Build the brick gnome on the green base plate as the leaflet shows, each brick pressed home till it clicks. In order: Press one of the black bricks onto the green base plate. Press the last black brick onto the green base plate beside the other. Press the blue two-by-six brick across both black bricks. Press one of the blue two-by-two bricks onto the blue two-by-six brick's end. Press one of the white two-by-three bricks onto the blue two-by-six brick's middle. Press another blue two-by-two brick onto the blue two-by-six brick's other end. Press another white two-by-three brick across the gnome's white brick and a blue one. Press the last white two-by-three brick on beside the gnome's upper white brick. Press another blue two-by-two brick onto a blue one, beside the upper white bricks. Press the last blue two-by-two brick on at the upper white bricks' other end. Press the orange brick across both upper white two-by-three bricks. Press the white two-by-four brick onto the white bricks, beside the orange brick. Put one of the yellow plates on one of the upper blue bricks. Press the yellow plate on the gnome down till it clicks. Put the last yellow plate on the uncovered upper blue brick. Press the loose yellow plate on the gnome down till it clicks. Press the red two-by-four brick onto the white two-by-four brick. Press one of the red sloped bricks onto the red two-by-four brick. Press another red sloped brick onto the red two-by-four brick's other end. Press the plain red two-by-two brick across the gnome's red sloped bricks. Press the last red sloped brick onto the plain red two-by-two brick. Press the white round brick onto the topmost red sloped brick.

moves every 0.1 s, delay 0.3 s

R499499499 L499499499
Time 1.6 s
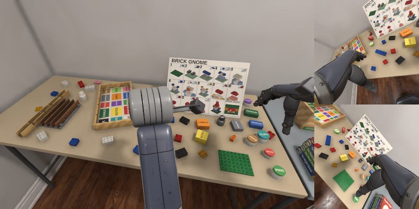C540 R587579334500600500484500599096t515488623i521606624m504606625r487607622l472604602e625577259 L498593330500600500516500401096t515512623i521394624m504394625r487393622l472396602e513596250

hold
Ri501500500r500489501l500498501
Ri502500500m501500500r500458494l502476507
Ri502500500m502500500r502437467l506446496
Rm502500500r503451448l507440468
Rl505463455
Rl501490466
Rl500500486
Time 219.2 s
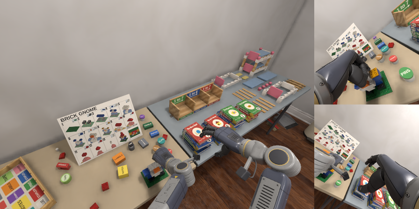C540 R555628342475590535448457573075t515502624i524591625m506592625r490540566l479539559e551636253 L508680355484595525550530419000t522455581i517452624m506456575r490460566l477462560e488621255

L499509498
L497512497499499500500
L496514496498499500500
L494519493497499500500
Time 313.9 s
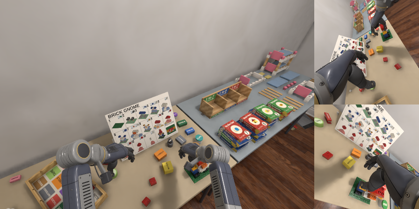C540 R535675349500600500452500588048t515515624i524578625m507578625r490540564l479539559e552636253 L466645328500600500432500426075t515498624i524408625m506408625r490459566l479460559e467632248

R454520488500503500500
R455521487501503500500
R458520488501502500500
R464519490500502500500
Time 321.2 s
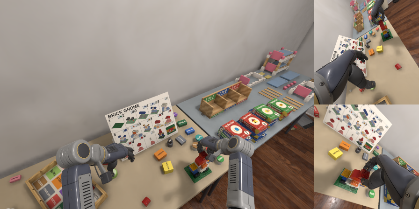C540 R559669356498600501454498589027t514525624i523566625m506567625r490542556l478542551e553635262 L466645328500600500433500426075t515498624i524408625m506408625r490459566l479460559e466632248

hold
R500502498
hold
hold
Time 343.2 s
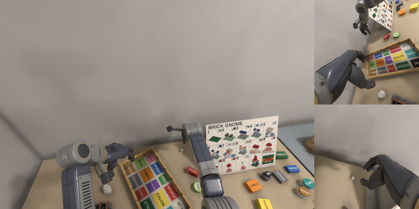C540 R540680386500600500516500599031t515524624i523570625m506570626r490540566l479540559e547629282 L466645328500600500433500426075t515498624i524408625m506408625r490459566l479460559e467632248

R500514499501501500500
R501507499
R500502499
hold
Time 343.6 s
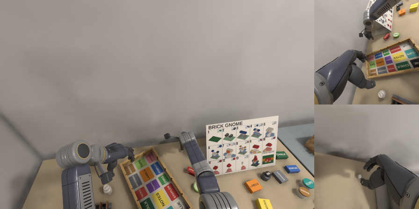C540 R540696386499600499524501597031t515524625i523570625m506570626r490540566l479540559e546627285 L466645328500600500433500426075t515498624i524408625m506408625r490459566l479460559e467632248

hold
hold
hold
R500508498500500499500
R500517498
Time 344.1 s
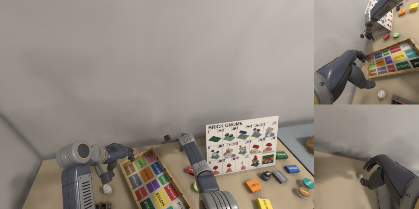C540 R540698386499600500525500597031t515524625i523570625m506570626r490540566l479540559e546627285 L466645328500600500433500426075t515498624i524408625m506408625r490459566l479460559e467632248

R500519498
R500515499
R500509499
hold
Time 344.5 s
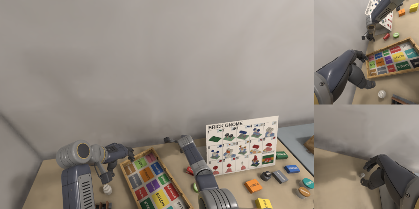C540 R540703386500600500525500597031t515524625i523570625m506570626r490540566l479540559e546626287 L466645328500600500433500426075t515498624i524408625m506408625r490459566l479460559e467632248

hold
hold
Rt500505500i500496500m500495500
Rt500513500i500489500m500487500
Ri500488500
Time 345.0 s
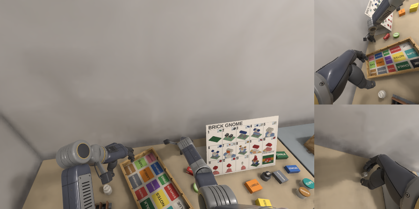C540 R540707386500600500525500597031t515524625i523570625m506570626r490540566l479540559e546625289 L466645328500600500433500426075t515498624i524408625m506408625r490459566l479460559e467632248

Rt500504499i500499500m500498499r500500499
Rt501507498i500497499m500497498r500500498l500500499
Rt501511496i499495498m499495497r500500497l500500497
Rt501511497r500500497
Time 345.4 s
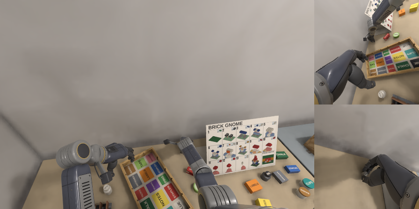C540 R540707386500600500525500597011t515534625i524560626m506559626r490540566l479540559e546625289 L466645328500600500433500426075t515498624i524408625m506408625r490459566l479460559e467632248

Rr500500497l501501498
Rm500497499r500500497l501501498
Rr500500497l501501498
Ri499494498r500500497l500500498
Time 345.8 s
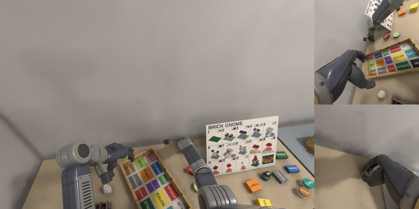C540 R540707386500600500525500597008t515537624i524560625m506558624r490540563l479540556e546625289 L466645328500600500433500426075t515498624i524408625m506408625r490459566l479460559e467632248

R500497499
R500488499t500508497r500501497l500500498
R500476499
R500463499
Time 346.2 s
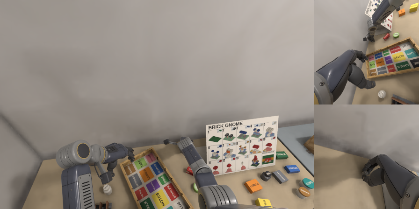C540 R540707386500600500525500597008t515537624i524560625m506558624r490540560l479541554e546625289 L466645328500600500433500426075t515498624i524408625m506408625r490459566l479460559e467632248

R500453499r500501499l500501499
R500448498
R499448499
R499448499r499501499
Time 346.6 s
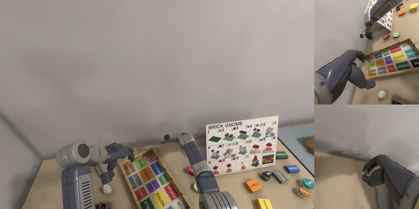C540 R540694386500600500525500597008t515537623i524560625m506558624r490541557l479541552e546627285 L466645327500600500433500426075t515498624i524408625m506408625r490459566l479460559e467632248

R500447500
R500447500
R500448499
R500448499
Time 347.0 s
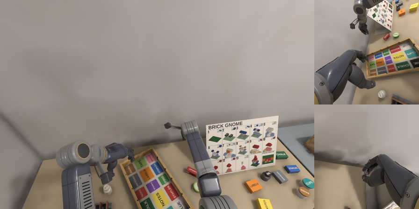C540 R540672386500600500525499597008t515537623i524560625m506558624r490542556l478542551e546628283 L466645328500600500433500426075t515498624i524408625m506408625r490459566l479460559e467632248

R500448499
R500452499
R500458499
R500467499
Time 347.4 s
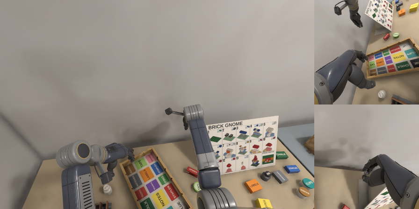C540 R540649386500600501525499597008t515537623i524560625m506558624r490542556l478542551e545626287 L466645328500600500433500426075t515498624i524408625m506408625r490459566l479460559e467632248

R500477499
R500488499
hold
hold
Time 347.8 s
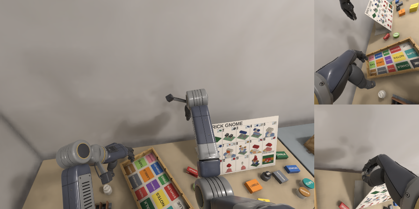C540 R540633386500600500525500597008t515537623i524560625m506558624r490542556l478542551e543622294 L466645328500600500433500426075t515498624i524408625m506408625r490459566l479460559e467632248

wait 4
R499500498
hold
hold
hold
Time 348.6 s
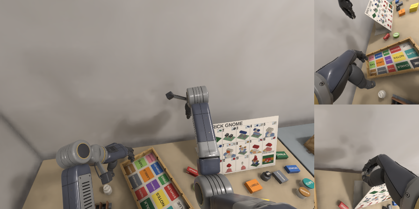C540 R540631386500600500525500597008t515537623i524560625m506558624r490542556l478542551e543621295 L466645327500600500433500426075t515498624i524408625m506408625r490459566l479460559e467632248

B498498497
B492490487
B484479473
R505498497 B476469460
B469461450
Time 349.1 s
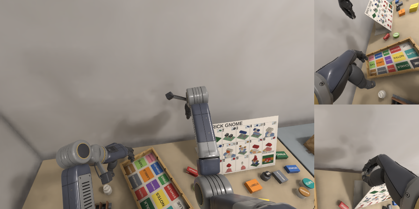C540 R540631386500600500525500597008t515537623i524560625m506558624r490542556l478542551e544621294 L467645327500600500433500426075t515498624i524408625m506408625r490459566l479460559e467632248

R507499497 B463456443
B461454439
B461454439
B463457442
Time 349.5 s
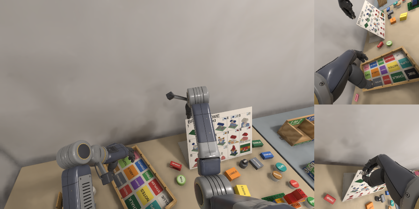C540 R541631385501600500525500597008t515537623i524560625m506558624r490542556l478542551e545621293 L468645327500600500432500426075t515498624i524408625m506408625r490459566l479460559e468632246

B467462449
B474469458
B482477470
B491488484
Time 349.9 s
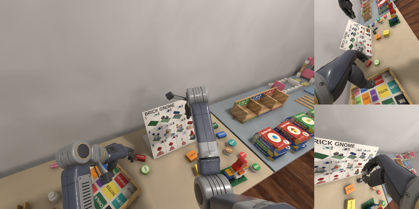C540 R539631386500600500525500597008t515537623i524560625m506558624r490542556l478542551e542621295 L466645327500600500433500426075t515498624i524408625m506408625r490459566l479460559e465632248

hold
hold
hold
hold
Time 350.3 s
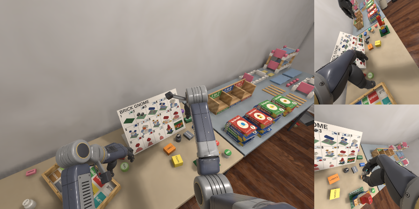C540 R538631387500600500525500597008t515537623i524560625m506558624r490542556l478542551e540621296 L465645328499600500433500426075t515498624i524408625m506408625r490459566l479460559e464632250

hold
R504499497500500500500t502508498i498493498r500501499l500500499
hold
hold
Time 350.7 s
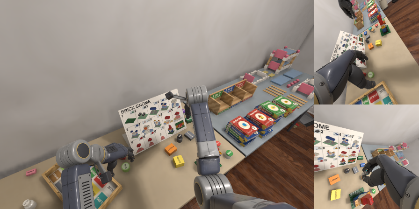C540 R540631386501600500525500597008t515537623i524560625m506558624r490542556l478542551e544621294 L467645327500600500433500426075t515498624i524408625m506408625r490459566l479460559e468632247

hold
hold
R509504492500497500500
R519510485500492501500
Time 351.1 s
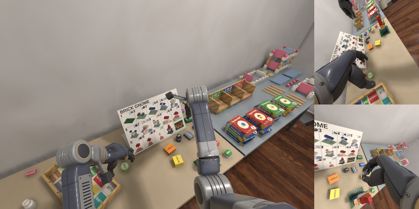C540 R540631386501600500525500597008t515536624i523560625m506558624r490543555l478542551e543621295 L466645328500600500433500426075t515498624i524408625m506408625r490459566l479460559e466632248

R525514481501487501500
R527517480500484500500
R527518480500483500500
R525517481500482500500
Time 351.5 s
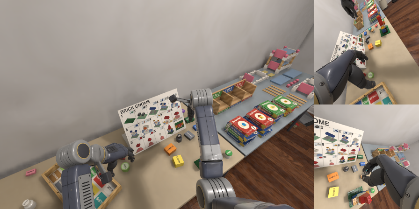C540 R544633383500600500519500598008t515536624i523560625m506558624r490543555l478542550e546623292 L466645327500600500433500426075t515498624i524408625m506408625r490459566l479460559e467632248

R524516483500481500500
R524516483500481500500
R524517482500482500500
R524518482500482500500t500509497i499494498m501498500
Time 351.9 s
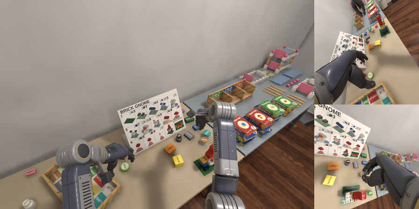C540 R555641376500600500494500600008t515536624i523560625m506558624r490543555l478542550e551628283 L466645328500600500433500426075t515498624i524408625m506408625r490459566l479460559e466632248

R525520482500483500500
R523520482500485500500
R517519486500489500500
R511518491500494500500
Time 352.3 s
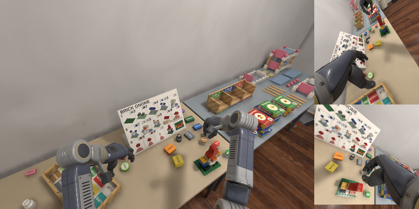C540 R566649369500600500467500594008t515536624i523560625m506558625r490543555l478542550e556630279 L466645328500600500433500426075t515498624i524408625m506408625r490459566l479460559e466632248

R505512496
R500506498
R499502499500500499500
hold
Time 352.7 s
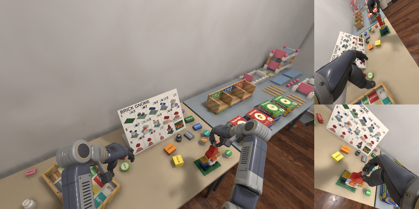C540 R573658363499600500451499587008t515536624i523560625m507558625r490543555l478542550e558631277 L466645328500600500433500426075t515498624i524408625m506408625r490459566l479460559e466632248

hold
hold
hold
hold
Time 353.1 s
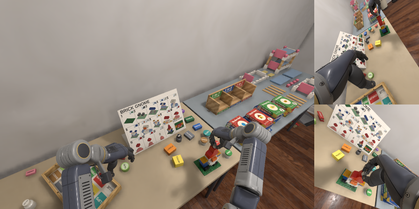C540 R574660363500600500451500587008t515536624i523560625m507558625r490543555l478542550e558631276 L466645328500600500433500426075t515498624i524408625m506408625r490459566l479460559e466632248

hold
R500498499
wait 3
R501500498501500501500
R503501497502500502500
R503503498t501508497m500497498
R500504499
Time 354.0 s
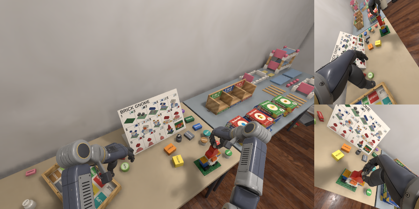C540 R574659363500600500451500587008t515536624i523560625m507558625r490543555l478542550e558631276 L466645328500600500433500426075t515498624i524408625m506408625r490459566l479460559e466632248

R499504499
R499503498
R499501498
R499501498
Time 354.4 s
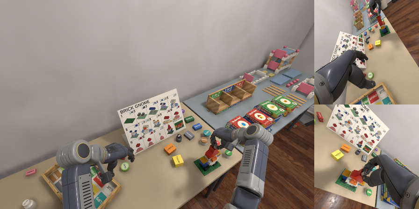C540 R575661363498600502451498587008t515536624i523560625m507558625r490543555l478542550e558631276 L466645328500600500433500426075t515498624i524408625m506408625r490459566l479460559e466632248

hold
hold
R499499499
R499498499
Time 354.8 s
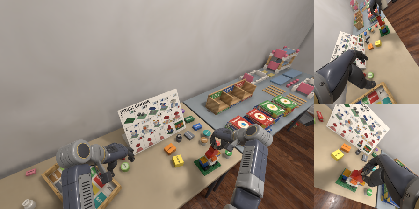C540 R575661363498600502451497587008t515536623i523560625m507558624r490543555l478542550e558632275 L466645328500600500433500426075t515498624i524408625m506408625r490459566l479460559e466632248

R499498498
R498498498
hold
R499500499
